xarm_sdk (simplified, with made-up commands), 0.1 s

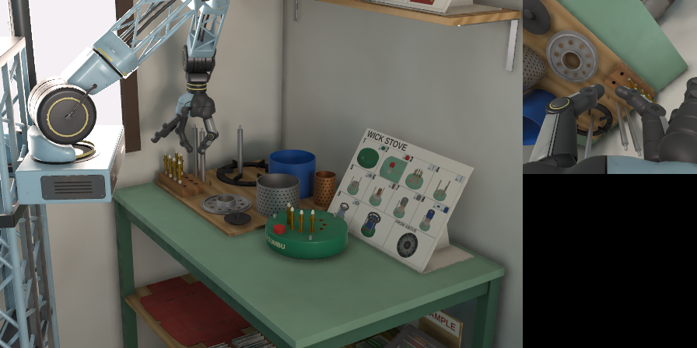R 357 528 985, -5 2 -100, -91 42 5, 17, tips 0 -21 175, 30 124 157, 0 19 178, -30 125 157. Base. Camera 386 -1726 1717, 7 94 -34, 100 -8 1
arm.set_servo_cartesian([356.6, 527.9, 984.5, 177.1, -0.3, -114.9])
arm.set_gripper_position(96)
arm.move_thumb(0.0, -21.4, 175.4)
arm.move_index(30.3, 124.2, 157.0)
arm.move_middle(0.0, 19.2, 178.2)
arm.move_ring(-30.3, 124.7, 157.0)
base.move(0.0, 0.0, 0.0)

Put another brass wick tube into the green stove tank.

arm.set_servo_cartesian([323.5, 567.9, 979.3, 176.5, 0.0, -111.4])
arm.set_gripper_position(95)
arm.move_thumb(0.0, -21.2, 175.3)
arm.move_index(30.3, 124.3, 156.9)
arm.move_middle(0.0, 19.1, 178.3)
arm.move_ring(-30.3, 124.0, 156.9)
